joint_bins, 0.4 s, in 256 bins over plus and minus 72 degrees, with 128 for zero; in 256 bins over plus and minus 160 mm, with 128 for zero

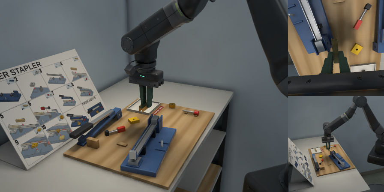R joints -38 43 79 -1 57 -94, 526 276 958, 1 0 -100, 75 66 0, 12. Torso joints 489. Base. Camera -324 558 1349, 88 -28 -38, -31 -95 -1

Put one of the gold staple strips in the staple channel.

110 120 143 128 121 136 22 128 128 128 128
